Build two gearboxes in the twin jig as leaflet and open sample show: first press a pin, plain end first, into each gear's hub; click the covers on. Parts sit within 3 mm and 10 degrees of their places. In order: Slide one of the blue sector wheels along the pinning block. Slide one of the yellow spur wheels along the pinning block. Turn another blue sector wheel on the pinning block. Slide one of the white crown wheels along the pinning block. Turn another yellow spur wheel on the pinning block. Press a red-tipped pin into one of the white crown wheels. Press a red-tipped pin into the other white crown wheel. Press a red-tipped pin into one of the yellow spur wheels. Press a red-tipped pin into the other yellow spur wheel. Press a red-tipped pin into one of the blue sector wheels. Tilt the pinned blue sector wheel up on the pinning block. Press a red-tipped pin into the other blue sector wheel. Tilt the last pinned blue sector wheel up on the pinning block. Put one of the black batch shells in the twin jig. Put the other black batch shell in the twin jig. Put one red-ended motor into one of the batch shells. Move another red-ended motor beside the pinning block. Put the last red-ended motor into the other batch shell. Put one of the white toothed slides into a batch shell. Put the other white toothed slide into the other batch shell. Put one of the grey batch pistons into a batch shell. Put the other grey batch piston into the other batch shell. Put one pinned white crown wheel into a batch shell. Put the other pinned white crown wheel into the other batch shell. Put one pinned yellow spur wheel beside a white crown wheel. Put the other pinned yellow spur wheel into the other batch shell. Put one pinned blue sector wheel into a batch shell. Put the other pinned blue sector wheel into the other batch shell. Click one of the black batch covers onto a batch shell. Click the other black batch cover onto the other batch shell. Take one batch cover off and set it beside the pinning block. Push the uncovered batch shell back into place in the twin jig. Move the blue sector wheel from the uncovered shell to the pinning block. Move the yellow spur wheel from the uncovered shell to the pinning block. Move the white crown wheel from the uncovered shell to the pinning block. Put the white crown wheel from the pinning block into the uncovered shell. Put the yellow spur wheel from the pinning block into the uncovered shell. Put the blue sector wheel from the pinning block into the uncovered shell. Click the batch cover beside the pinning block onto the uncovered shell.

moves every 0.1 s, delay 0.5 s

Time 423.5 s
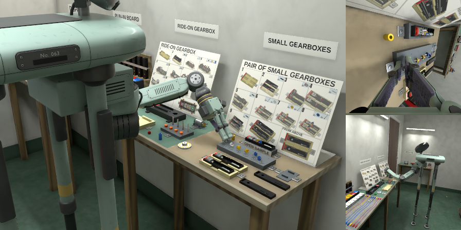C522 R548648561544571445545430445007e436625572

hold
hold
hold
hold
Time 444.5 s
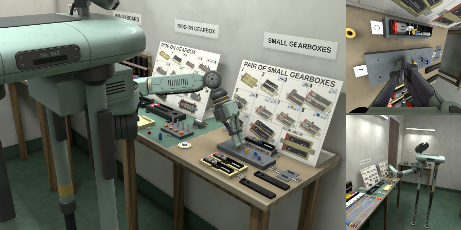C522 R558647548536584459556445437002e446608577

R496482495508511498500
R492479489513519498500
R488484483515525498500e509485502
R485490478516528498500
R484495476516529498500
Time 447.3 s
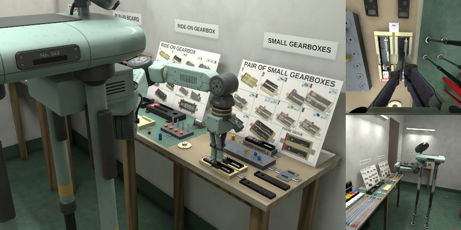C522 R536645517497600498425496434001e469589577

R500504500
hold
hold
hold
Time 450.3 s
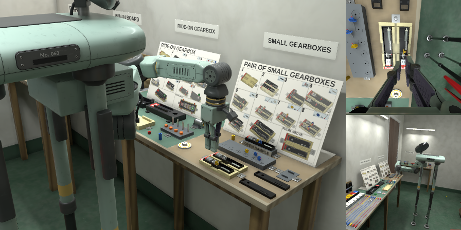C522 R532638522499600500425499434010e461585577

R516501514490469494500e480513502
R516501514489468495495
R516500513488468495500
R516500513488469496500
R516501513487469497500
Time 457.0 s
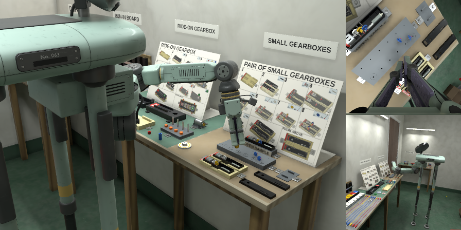C522 R553639532514597478481481404001e462593578

R496514497504519504500
R498510499502511503500
hold
hold
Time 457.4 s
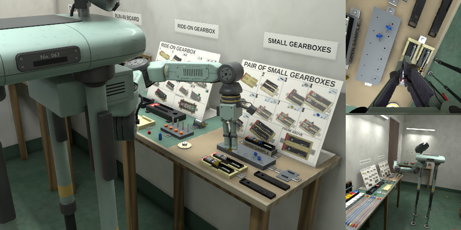C522 R547641526501599490443492418001e469590577

hold
hold
hold
hold
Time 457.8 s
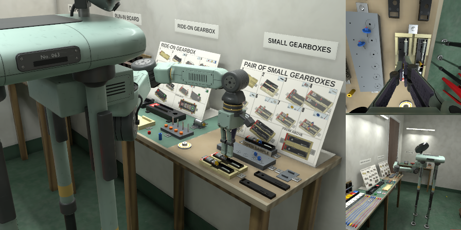C522 R546645525494600495425493434001e473590576

R501504500500500499500
R501507500
R500508500
R500506500
hold
R500501500
hold
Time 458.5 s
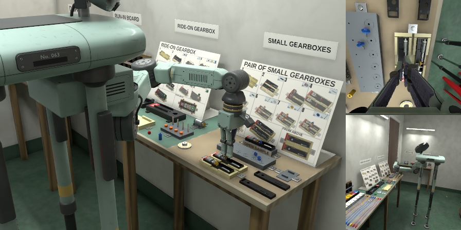C522 R546646525495600495426493433001e473591576

hold
hold
hold
hold
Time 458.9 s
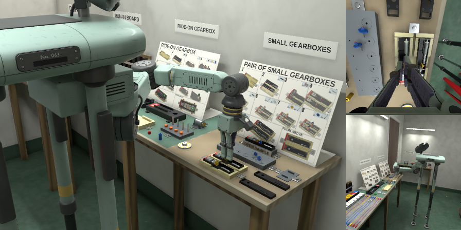C522 R546648525495600495426493433001e473592577

R500500500500500500510
R500500500500500500504
R500499500
R500495500
R500490500
R499486501
R497483504
R494483508
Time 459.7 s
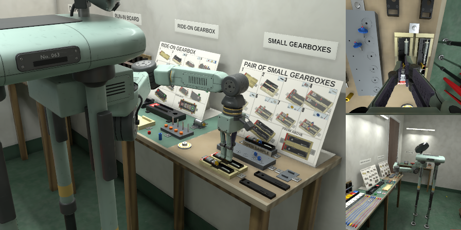C522 R546648525495600495426493433015e473592577

R491486510
R489489512
R492493510
R496498505
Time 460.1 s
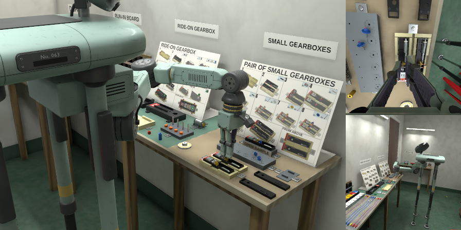C522 R545643525495600495426494434010e472589576

R499500501
hold
hold
R506500501498485497503
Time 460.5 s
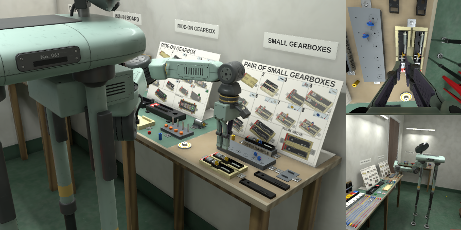C522 R542638530496600495426494433010e466587577

R512500502497471495500
R515500502495464494500e492503501
R515500501494465495495e492506502
R514500502493465495500
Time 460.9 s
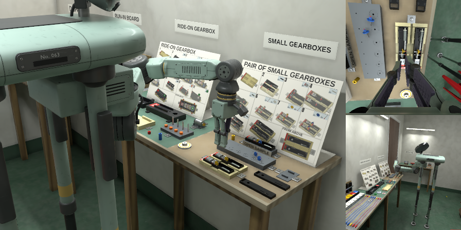C522 R541638530495600495426493434010e466587577

R514500502492465496500
R514499502491465496500
R515500502490465497500
R515500501488466498500
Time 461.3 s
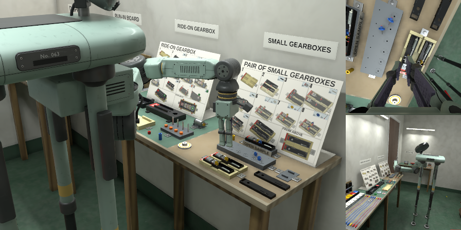C522 R547637531506599489462492408013e463588577

R514500501487467498500
R514499502487467498500
R514499502486467499500
R514499501485467500500
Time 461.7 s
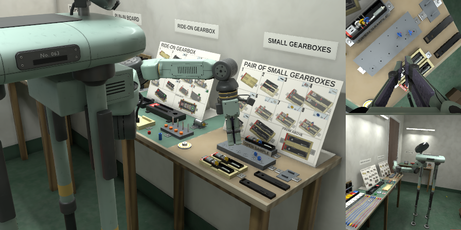C522 R553637532519597483511481402006e459589578

R513500501485470500500
R508500501490481500500
R503500501
hold
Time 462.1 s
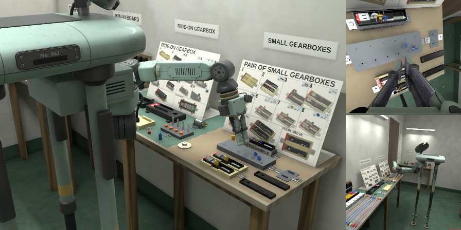C522 R559637532530592477553463424006e456591578

hold
R500500500500500500500
hold
hold
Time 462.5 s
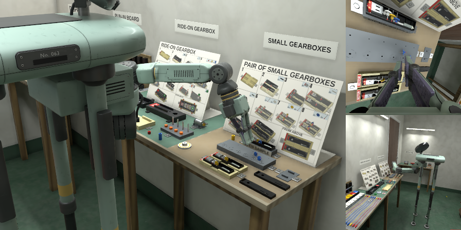C522 R562637533537589473572454448006e454593578

R509506505500501500500
R516512510
R517517508500502500500
R513517503
R509514499
R505510498
R503507498
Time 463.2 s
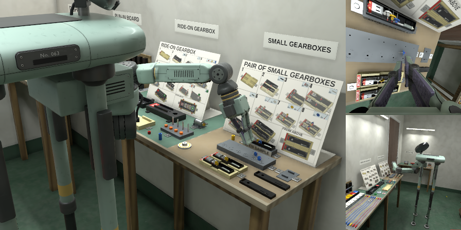C522 R565639534537589473572454447006e457594578

R502506498
hold
hold
R500500500
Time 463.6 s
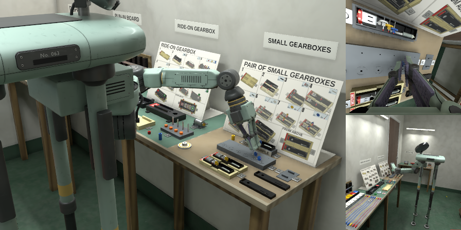C522 R570645535536589472571454446006e461597578

hold
hold
hold
R500501501499500500500
